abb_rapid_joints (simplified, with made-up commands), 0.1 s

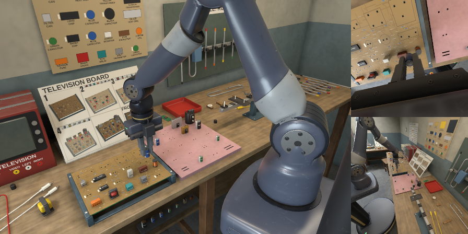R joints -14 38 96 0 46 31, 470 102 94, 0 0 -100, -28 -96 0, 16. Torso joints 525. Base. Camera -31 540 564, 57 -67 -47, -78 -63 -4
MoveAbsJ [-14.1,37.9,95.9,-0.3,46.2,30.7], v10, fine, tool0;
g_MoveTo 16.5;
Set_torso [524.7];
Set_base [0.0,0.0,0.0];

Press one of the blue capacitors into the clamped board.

MoveAbsJ [-19.6,40.6,90.3,0.1,48.9,36.0], v300, fine, tool0;
g_MoveTo 0.0;
